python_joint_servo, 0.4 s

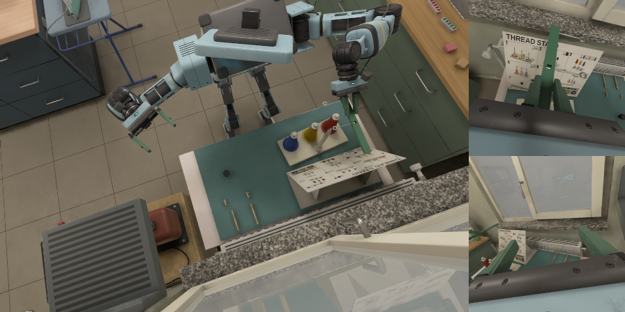R joints 41 65 53 121 -78 70 0, 419 -440 1218, 88 47 -7, 47 -88 -2, 110. L joints 153 57 -88 122 -105 80 62, 542 237 1127, 76 -7 -64, -9 -100 0, 22. Torso joints 333. Base. Camera 836 -255 2037, -30 3 -95, 34 94 -7
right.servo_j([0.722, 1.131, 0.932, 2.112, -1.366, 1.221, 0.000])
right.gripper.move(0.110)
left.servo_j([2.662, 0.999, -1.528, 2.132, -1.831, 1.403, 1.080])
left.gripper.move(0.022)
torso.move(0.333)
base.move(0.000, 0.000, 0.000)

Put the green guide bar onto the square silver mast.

right.servo_j([0.722, 1.130, 0.934, 2.111, -1.365, 1.223, -0.001])
left.servo_j([2.663, 0.998, -1.527, 2.133, -1.833, 1.404, 1.082])
left.gripper.move(0.000)
base.move(0.004, 0.062, -0.001)
